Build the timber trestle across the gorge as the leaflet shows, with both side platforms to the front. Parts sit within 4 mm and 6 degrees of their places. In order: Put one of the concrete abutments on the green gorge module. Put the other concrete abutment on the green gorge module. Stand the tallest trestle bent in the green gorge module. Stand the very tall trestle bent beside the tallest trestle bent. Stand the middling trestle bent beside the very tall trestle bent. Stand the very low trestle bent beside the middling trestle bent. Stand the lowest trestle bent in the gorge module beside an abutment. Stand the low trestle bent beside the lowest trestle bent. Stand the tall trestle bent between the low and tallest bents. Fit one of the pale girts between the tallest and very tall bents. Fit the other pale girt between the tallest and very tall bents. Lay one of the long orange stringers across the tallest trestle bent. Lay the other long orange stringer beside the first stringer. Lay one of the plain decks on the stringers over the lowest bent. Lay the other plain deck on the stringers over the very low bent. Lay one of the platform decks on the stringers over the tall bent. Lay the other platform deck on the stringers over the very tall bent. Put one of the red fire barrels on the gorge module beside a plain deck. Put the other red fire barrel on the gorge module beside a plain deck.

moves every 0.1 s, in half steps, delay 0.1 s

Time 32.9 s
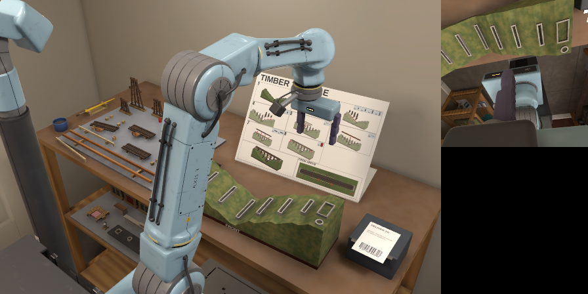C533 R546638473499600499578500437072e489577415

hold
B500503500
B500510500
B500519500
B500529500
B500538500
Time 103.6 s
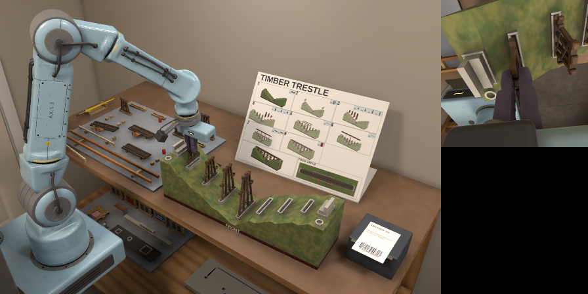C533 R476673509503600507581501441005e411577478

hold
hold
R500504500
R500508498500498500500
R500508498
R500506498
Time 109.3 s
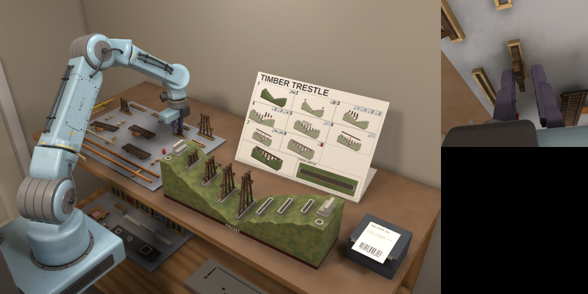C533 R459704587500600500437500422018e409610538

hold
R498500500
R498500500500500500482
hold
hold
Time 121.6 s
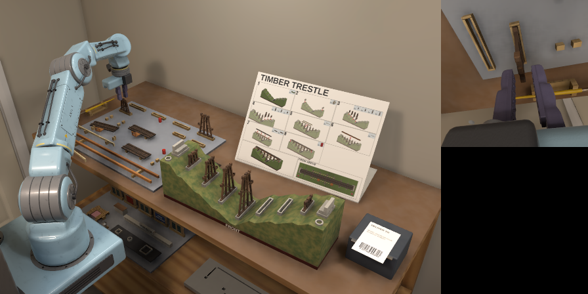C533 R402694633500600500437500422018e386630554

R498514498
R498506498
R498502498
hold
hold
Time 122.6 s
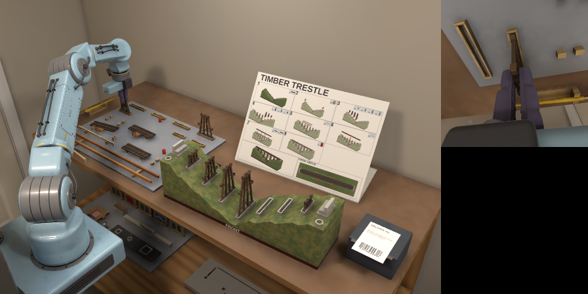C533 R402698632500600500437500422005e385630554

hold
hold
hold
R500480500
R500460498500498500500
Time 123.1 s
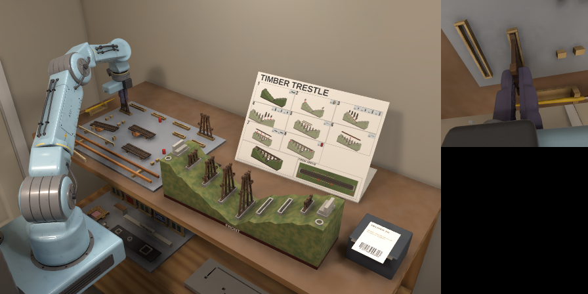C533 R402697632500600500437500422005e385630554

R513452484500494500500
R527456467500490500500
R546456444502484500500
R560458426500478500500
R566462417500478500500
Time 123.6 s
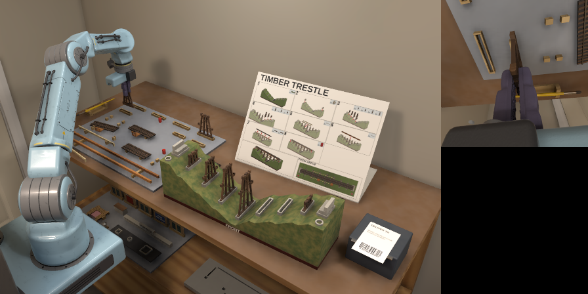C533 R411684621500600501447501415005e389615544

R566466417500478498500
R566466417500476498500
R568466418500476500500
R570468418500478500500
R568468418500478498500
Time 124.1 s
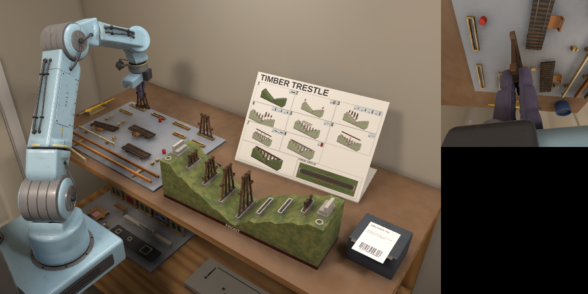C533 R428676600500600502465502406005e395600530

R566470417500478498500
R568470418498478498500
R570468416498478498500
R567468420500478500500
R566468417500478498500
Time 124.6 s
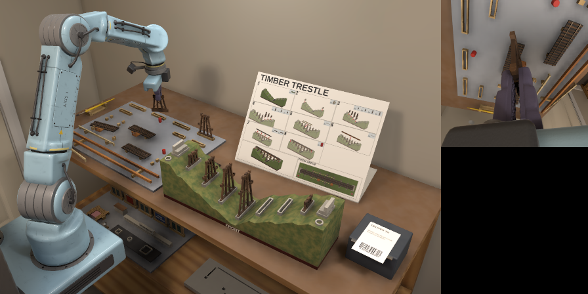C533 R446667577501600502486503401005e403589514

R566470417500478498500
R566468417500478498500
R568468418500478498500
R568468416500476500500
R568470416500476500500
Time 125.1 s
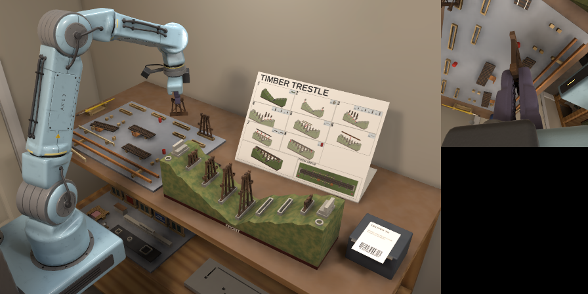C533 R465658554501600504508504400005e408583499

R568472418498478498500
R568472416500478498500
R570476414500476498500
R570480414500476498500
R570484414500478498500
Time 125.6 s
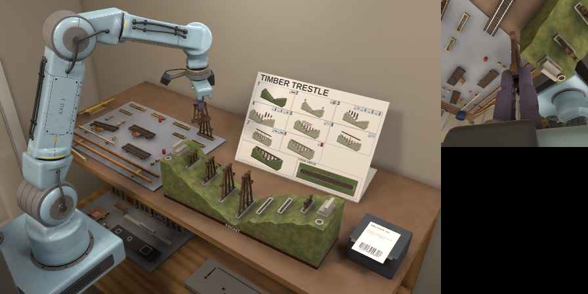C533 R484651532501600504530504405005e414581490

R571490412500478498500
R570496414500478498500
R568502414500478498500
R568506416500476498500
R570512414498476498500
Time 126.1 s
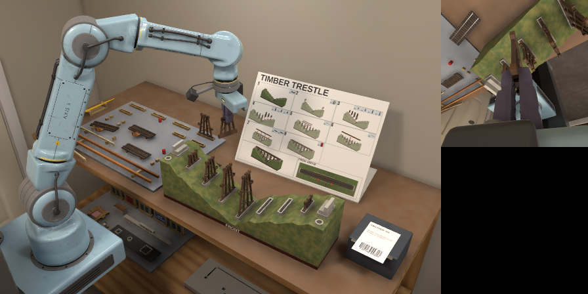C533 R503649508501600506549505413005e424582484

R570520414498478498500
R568526414501478496500
R566530417501478496500
R568534418500476498500
R567540420500476498500e566538477
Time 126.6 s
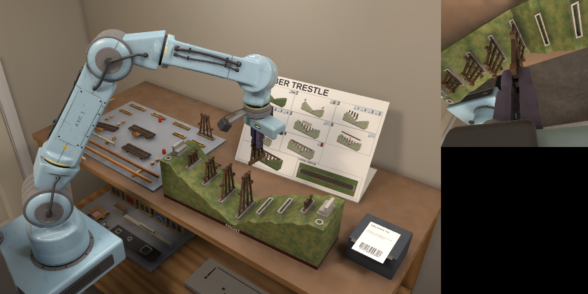C533 R522656485502600506567503426005e439589479

R563546421500478498500
R555552432501480496500
R546558444501482496500
R527552467500486498500
R511540488
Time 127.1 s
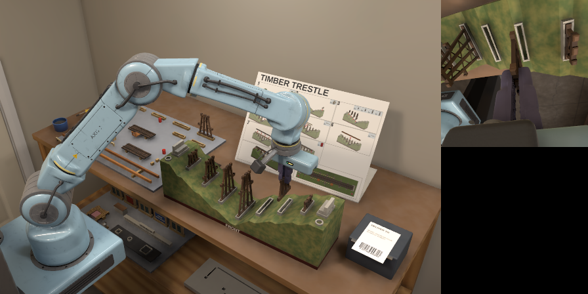C533 R537670467502600507580503440005e456599471

R500520498
hold
R500500500500500500500
R500500502
hold
hold
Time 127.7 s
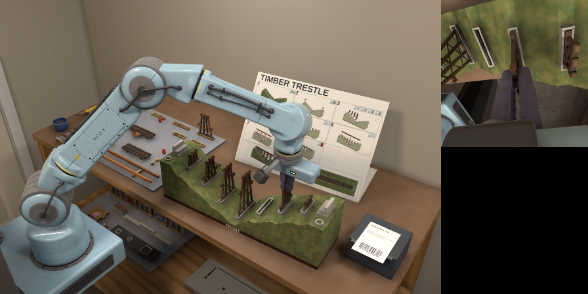C533 R537674466502600507581503442005e458601470

R500506500
R500510500498500498500
R500510500
hold
R498502498
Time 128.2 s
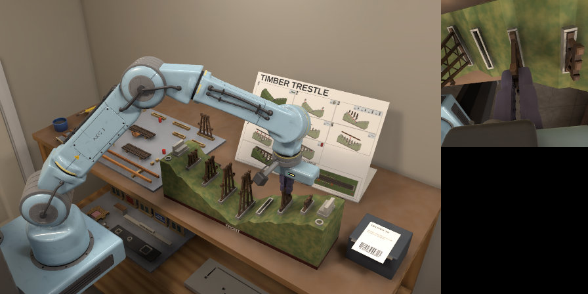C533 R537675466503600507581502442005e458601471

R497502495500498502500
R500504500495500505500
R503506505488500508500
R503510505491500506500
R502512502495500503500
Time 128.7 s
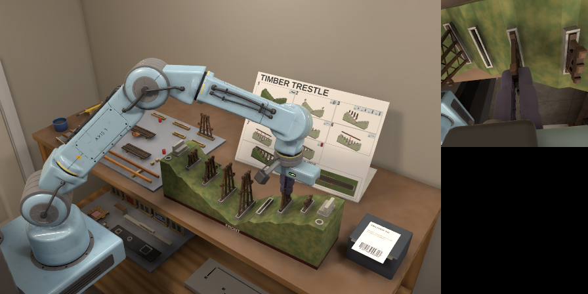C533 R537677466499600501581502442005e460603473

hold
hold
hold
R500502502500500500512
hold
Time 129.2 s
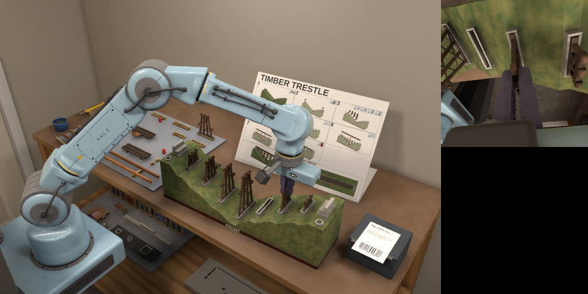C533 R537677466498600500581501442006e460604473

hold
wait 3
R498500502
R495494503
R495474503
R497456504
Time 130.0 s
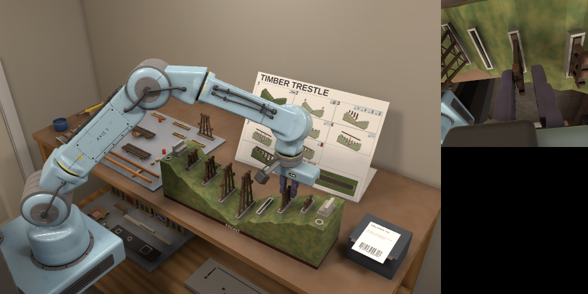C533 R537677467498600500581501442018e460603473

R493456513500504500500
R488470528500512500500
R476488556500522502500
R463500580500530502500
R459506594500536500500
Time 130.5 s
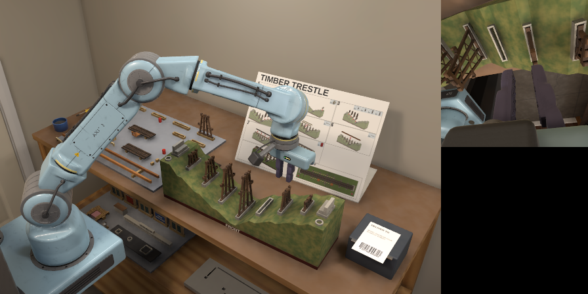C533 R534669474498600500576502435018e455600477

R458508596500536500500
R458510596500536500500
R458510598500538500500
R458508596500538500500
R458510596498536500500e466500556
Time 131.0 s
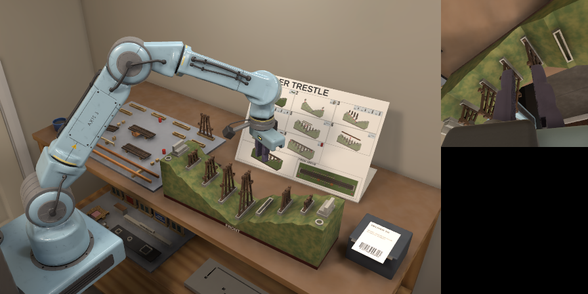C533 R522671500498600501549501413018e445596490

R456512595500536500500e466504558
R456514597500536500500e469506553
R459512594500538500500e472506549
R458512598500538500500
R456512597500536500500
